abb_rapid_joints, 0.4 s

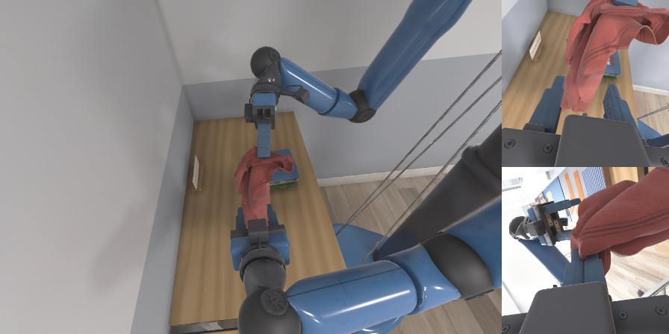R joints 0 15 112 60 -100 37, 519 -26 436, 16 85 -50, -10 -49 -87, 5. L joints 9 22 87 68 -107 -76, 555 93 382, -2 -90 -43, -100 2 0, 50. Torso joints 845. Base. Camera 563 336 815, -2 -65 -76, -99 11 -6
T_ROB_R: MoveAbsJ [0.1,14.6,112.1,60.0,-99.9,37.2], vmax, fine, tool0;
T_ROB_R: g_MoveTo 5.4;
T_ROB_L: MoveAbsJ [9.3,22.4,87.0,68.2,-107.2,-76.2], vmax, fine, tool0;
T_ROB_L: g_MoveTo 50.0;
Set_torso [845.0];
Set_base [0.0,0.0,0.0];

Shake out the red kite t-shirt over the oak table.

T_ROB_R: MoveAbsJ [0.0,14.6,112.2,60.0,-99.9,37.2], vmax, fine, tool0;
T_ROB_R: g_MoveTo 4.0;
T_ROB_L: MoveAbsJ [8.3,23.1,87.1,68.9,-106.4,-74.8], vmax, fine, tool0;
